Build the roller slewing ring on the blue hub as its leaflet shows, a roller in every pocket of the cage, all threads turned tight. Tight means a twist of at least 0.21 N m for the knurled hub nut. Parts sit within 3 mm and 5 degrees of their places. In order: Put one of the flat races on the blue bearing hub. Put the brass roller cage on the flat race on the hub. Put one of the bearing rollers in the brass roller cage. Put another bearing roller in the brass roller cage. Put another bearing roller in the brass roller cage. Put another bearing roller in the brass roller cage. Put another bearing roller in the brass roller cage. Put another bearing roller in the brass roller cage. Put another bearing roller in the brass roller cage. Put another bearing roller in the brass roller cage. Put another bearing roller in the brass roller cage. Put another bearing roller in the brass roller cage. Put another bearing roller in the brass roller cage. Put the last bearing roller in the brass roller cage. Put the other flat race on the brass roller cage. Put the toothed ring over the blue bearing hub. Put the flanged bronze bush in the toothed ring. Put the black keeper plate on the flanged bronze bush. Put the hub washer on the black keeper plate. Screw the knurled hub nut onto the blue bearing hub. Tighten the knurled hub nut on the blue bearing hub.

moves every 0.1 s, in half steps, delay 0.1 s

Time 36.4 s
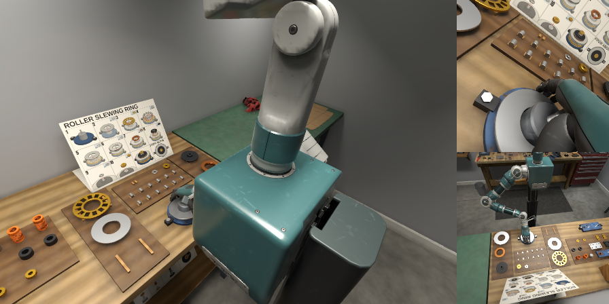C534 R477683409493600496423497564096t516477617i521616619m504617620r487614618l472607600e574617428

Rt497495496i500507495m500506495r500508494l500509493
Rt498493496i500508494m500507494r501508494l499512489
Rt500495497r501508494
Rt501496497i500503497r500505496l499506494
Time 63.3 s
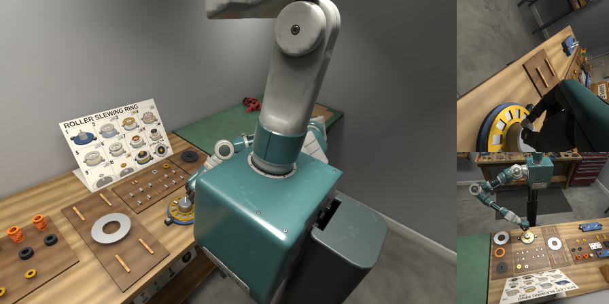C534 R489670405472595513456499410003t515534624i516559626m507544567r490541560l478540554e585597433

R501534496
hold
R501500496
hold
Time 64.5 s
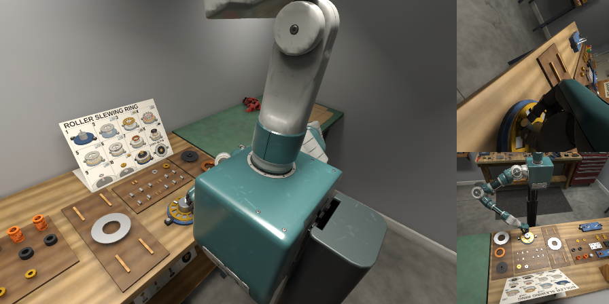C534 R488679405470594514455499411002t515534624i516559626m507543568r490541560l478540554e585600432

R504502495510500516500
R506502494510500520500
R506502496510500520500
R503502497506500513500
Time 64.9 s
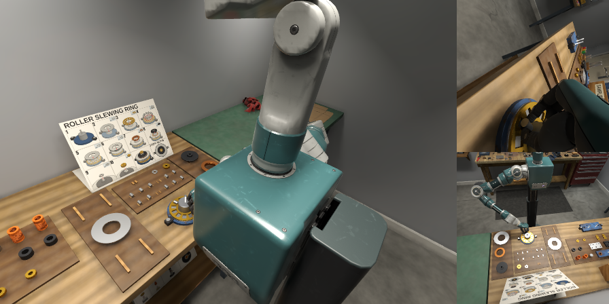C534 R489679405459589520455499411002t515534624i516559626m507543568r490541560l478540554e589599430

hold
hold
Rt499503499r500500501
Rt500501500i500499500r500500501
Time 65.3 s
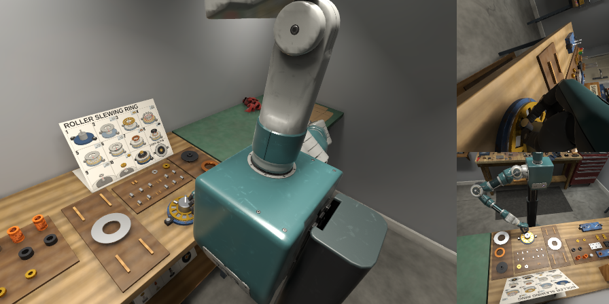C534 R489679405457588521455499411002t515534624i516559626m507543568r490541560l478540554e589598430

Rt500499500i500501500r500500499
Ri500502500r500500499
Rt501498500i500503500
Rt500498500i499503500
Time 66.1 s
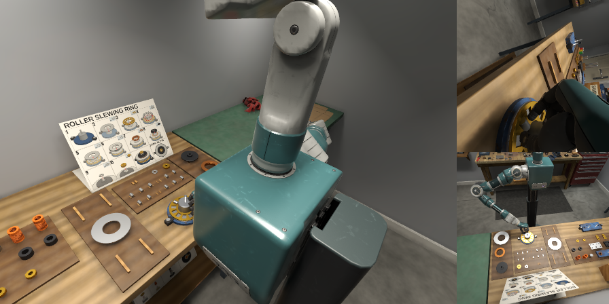C534 R489679405457588521455499411010t515529624i515564625m507543568r490541560l478540554e589598430

R499496496r500500503
R502482494r500500504
R504462493i500499500m499500502l500500502
R506434494m499500502r500500502
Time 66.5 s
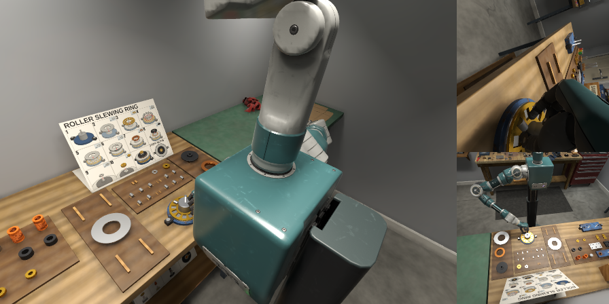C534 R489676405457588521455499411010t515529624i515565625m507543570r490541563l478540556e591596430

R504416493r500500502l500500502
R491418495497502495500m500500502
R473436498495504490500m500500502
R439472506488506484500m500500502r500499501
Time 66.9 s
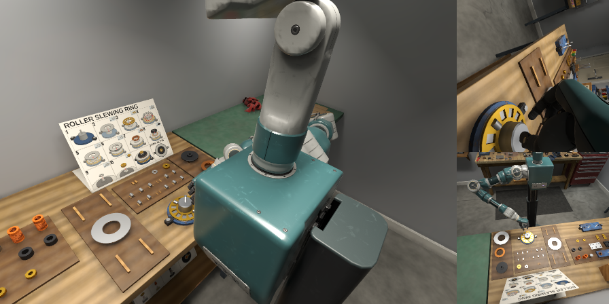C534 R488660405460589520454499411010t515529624i515565625m506543572r490541565l478540558e592591431

R412506512485508476500m500501502l501499501e403560528
R395526514482510471500
R392530516481510469500
R395532514480510470500
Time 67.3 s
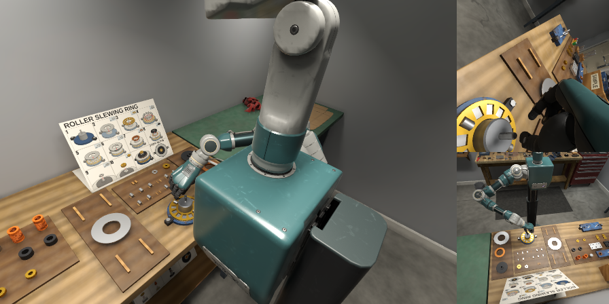C534 R468664408479597510448498415010t515529624i515564625m506544574r490540566l479539559e568604436

R397530513482512471500
R397530513482512471500
R395530514482510471500
R396532515482510471500
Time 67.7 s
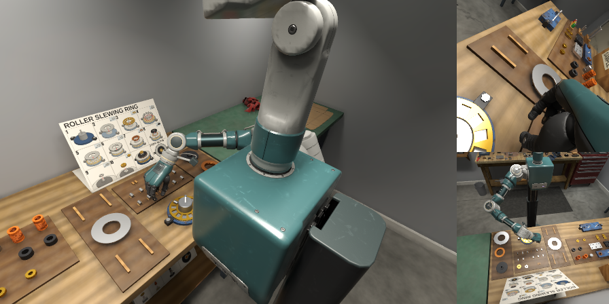C534 R447670411501600496441498419010t515529624i515564625m506544574r490540566l479539559e539612434

R403532515483510474500
R429532511490508480500
R458532506495506488500
R484524503
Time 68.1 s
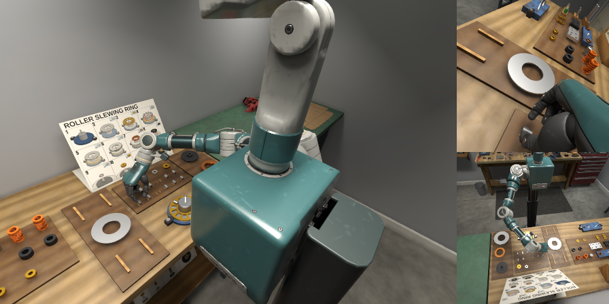C534 R432677413516598487437500423010t515529624i515564625m506544574r490540566l479539559e516614426

hold
hold
hold
R501514498500500500500t500502500i500498500
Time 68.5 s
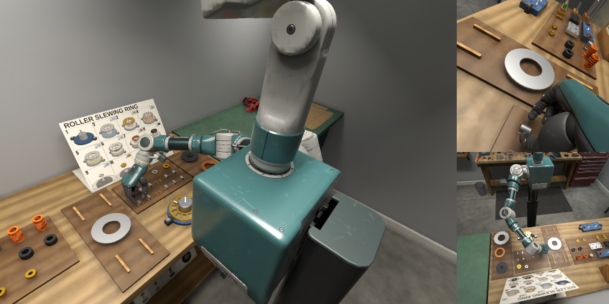C534 R432678413516598487436500423010t515529624i515564625m506544574r490540566l479539559e515614425

R501526498500498500500t499505500i500496500
R501522496i500496500
R501510496t500505500i501495500
Rt500502499i500498499
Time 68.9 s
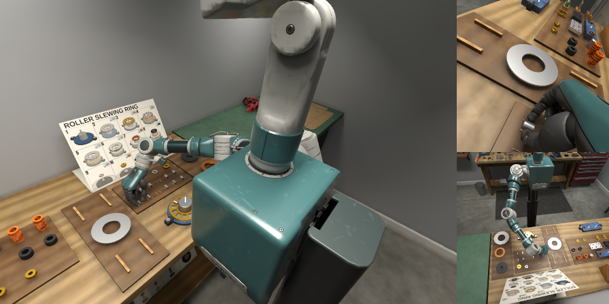C534 R432682413516598487437500422004t515533625i516561625m506544574r490540566l479539559e514616423

Rt501505498i501495498m500500498r500501498l500500499
Rm500500497r500500497l500500497
Rt501505499
Rm500500497r500500497
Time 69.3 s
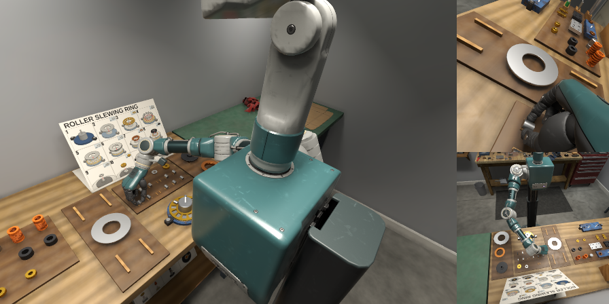C534 R432682413516598487437500422003t515534624i516559625m506544572r490540564l479539557e514616423

Rt500505499m500500497r500500497l500501498
Rm500500497
R501496498m500500497r500501498l500501498e497492503
R501484496
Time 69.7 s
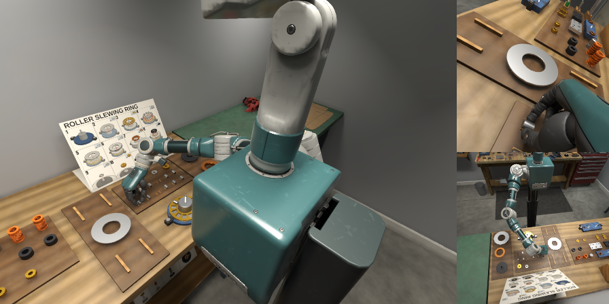C534 R432682413516598487437500422003t515534624i516559625m506544568r490540561l478540555e514615423

R505470497500498500500t500504499i500497499m500500498r499501499
R514468494499488502500t501503499i500497500m500500499
R526478491501476504500
R533488488500466506500m500499501l501500501
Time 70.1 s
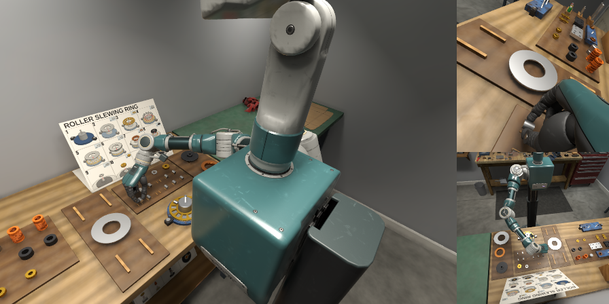C534 R434677413515598488444499417003t515534624i516560625m507544567r490541560l478541554e516613426

R538494487500464506500
R540496486500462506500
R540496486501462504500
R540494488501462504500
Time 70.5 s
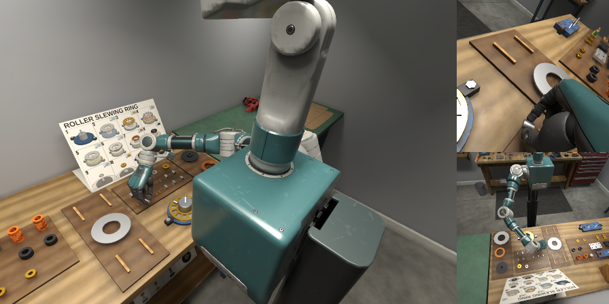C534 R442676411514599493468497405002t515534624i516560626m507543568r490541560l479541555e519613427

R540494486500462506500
R540496486500462506500e510492509
R540496486500462506500
R540496488501462504500
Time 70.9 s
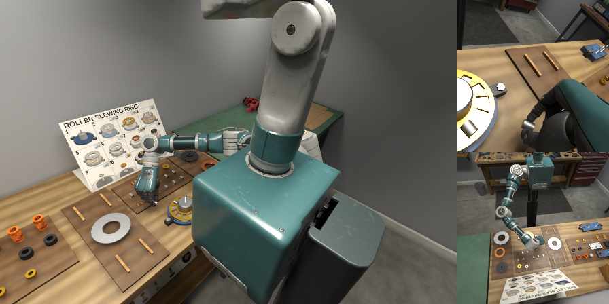C534 R450675409510599496495497400002t515534624i516560626m507543568r490541560l479541555e522612429

R540496488501460504500
R540496488500462506500
R540496486500462506500
R542496486500462506500
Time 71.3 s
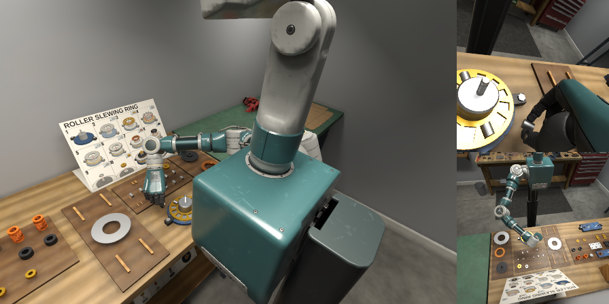C534 R459675407506600499523497403002t515534624i516560626m507543568r490541560l479541555e525612430

R540496488501462504500
R540496488501462504500
R538496487501464504500
R531504489501472504500
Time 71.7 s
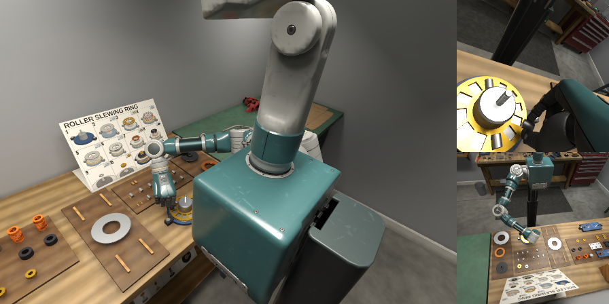C534 R467674405502600501548499412002t515534624i516560626m507543568r490541560l479541555e529612432

R520510492499482502500t500503499i501495498
R510510495
R503504497500498500500
hold
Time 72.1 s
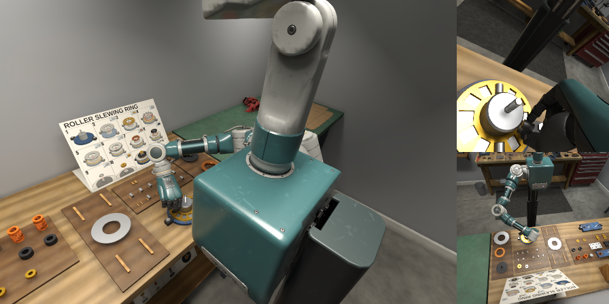C534 R469676404501600500555500417003t515534624i516559625m507543568r490541560l479541555e530612432

Rt500505499i500497499
R499500497
R496506499
R494512498
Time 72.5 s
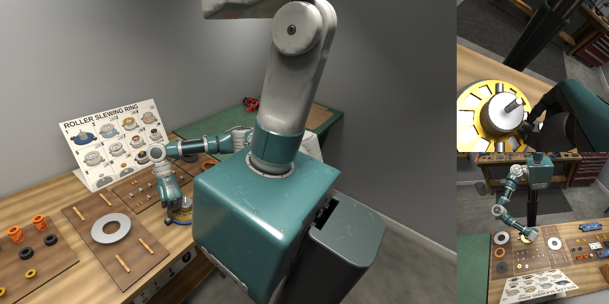C534 R469676404501600500555500417002t515534624i516559625m507543568r490541560l479541555e530612432

R497512497
R499506496
R503502499e499494502
R504500501501500498500
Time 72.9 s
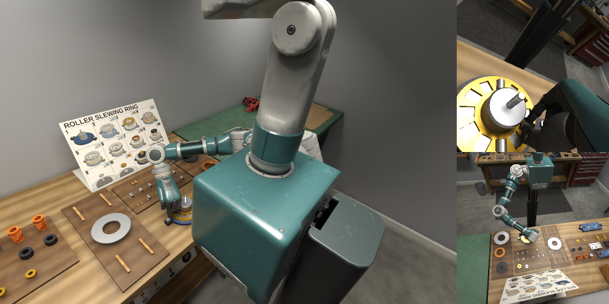C534 R469678404501600500555500417002t515534624i516559625m507543568r490541560l479541555e529613431

R502500501505500491500
R497502495509500484500
R494502492512500481500
R494502492514500483500
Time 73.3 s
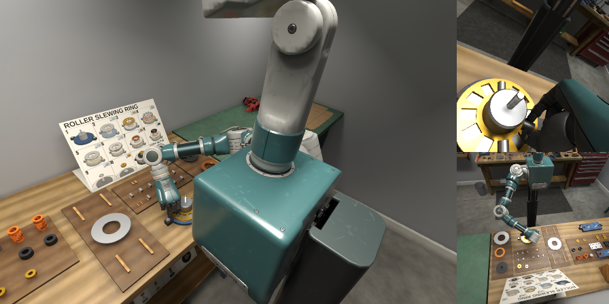C534 R469679404511599506555499417002t515534624i516559625m507543568r490541560l479541555e524612430

R497500495509500490500
hold
hold
hold
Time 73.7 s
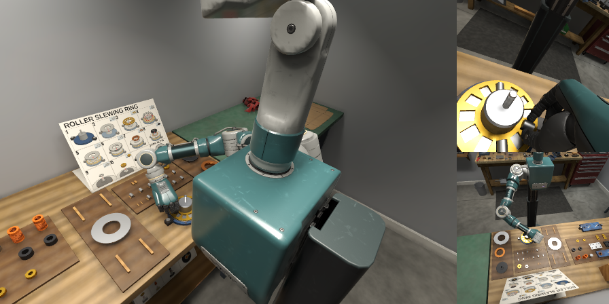C534 R468679404515598510555500416002t514534624i516559625m507543568r490541560l479541555e522612429

Rt501503500i501497500
Rt500501500i500499500
Rt500499500i500500499
Rt500498500i500501500
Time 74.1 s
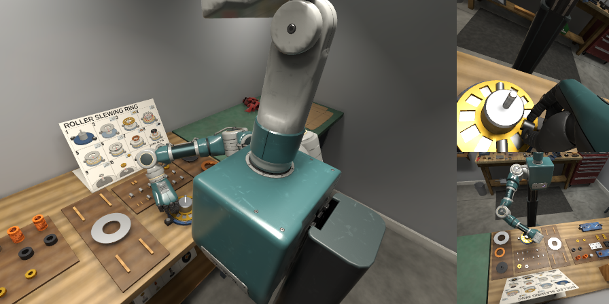C534 R468679404515598510555500416003t514534624i516560625m507543568r490541560l479541555e522612429

Rt500497500i500502500
Rt500497500
hold
Rt500497500
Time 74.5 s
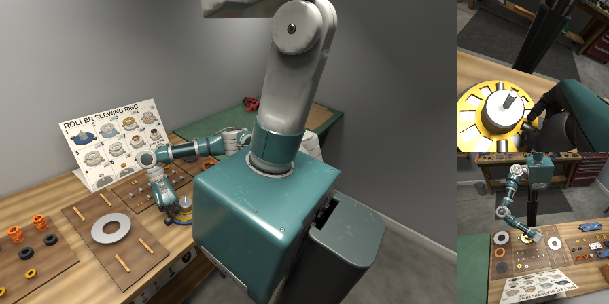C534 R468679404515598509555500416005t514533624i516562625m507543568r490541560l479541555e522612429

R501498498
R497482495
R493464496500502500500
R489462509501510504500t500499500i499501500m500500502r500500502l500500502
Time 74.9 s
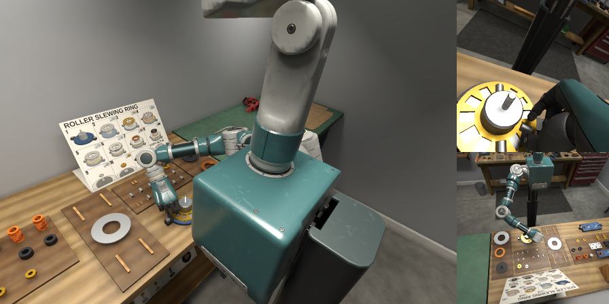C534 R468675404515598509555500416008t514530624i516562625m507543568r490541560l479541555e522611429

R490472526501520511500m500500504r500499504l500499503
R492486544501528517500i500502500m500500505r500499505l500498503
R494496553500532519500i500501500m500499503l501499503
R492502556502534520500m500500502l500500502
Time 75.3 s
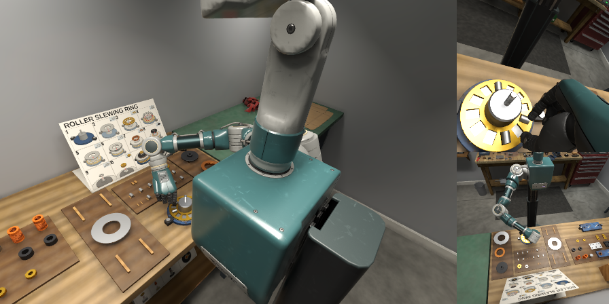C534 R466672412506600508539505408009t514530624i515564625m507543572r490540565l478539558e529609433

R492504556502534520500m500501502r500500501
R493504554502534521500l500500501
R493504554502534521500e546492513
R492502556502534521500
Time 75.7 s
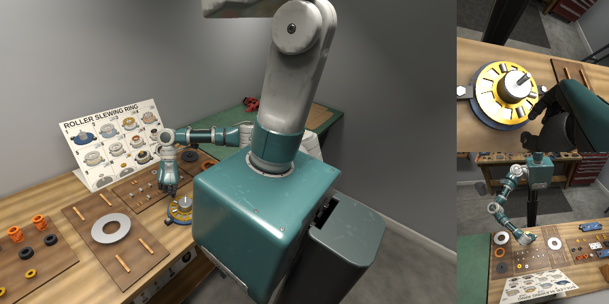C534 R464673424494599509514509401009t514530624i515564625m507544574r490540566l478539560e538608436

R492502556502534520500
R495502555502534520500
R493504554502534521500
R493504554502534521500
